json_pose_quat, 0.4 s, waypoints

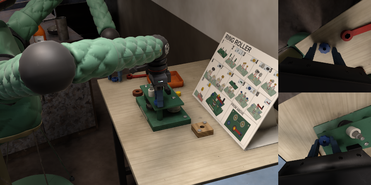R 604 -389 102, 0 0 -100, 16 99 0, 35. L 539 66 18, 0 0 -100, 68 -73 0, 50. Camera 254 -1399 700, 23 86 -46, 95 -30 -8
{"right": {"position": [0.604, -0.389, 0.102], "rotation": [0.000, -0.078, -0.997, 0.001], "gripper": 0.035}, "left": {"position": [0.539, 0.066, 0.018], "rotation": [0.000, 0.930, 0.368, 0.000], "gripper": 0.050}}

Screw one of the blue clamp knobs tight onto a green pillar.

{"right": {"position": [0.601, -0.389, 0.102], "rotation": [0.006, -0.521, -0.853, -0.001], "gripper": 0.000}, "left": {"rotation": [-0.004, 0.929, 0.371, -0.004]}}
